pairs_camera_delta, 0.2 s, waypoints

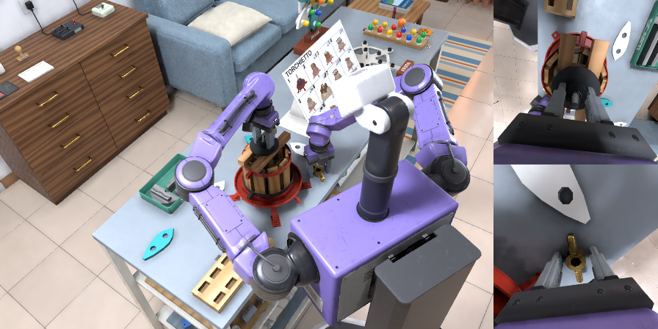R 257 24 1578, 9 68 73, 96 -25 11, 52. L 54 -73 1369, 10 68 73, -80 -39 47, 38. Base. Camera 1206, -10 -68 -73

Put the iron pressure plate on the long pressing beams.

R: position x=+0 y=+0 z=+0 grip=-40 | L: position x=+0 y=+1 z=+0 grip=+14 | base forward=+0 left=+0 turn_left=+0.0
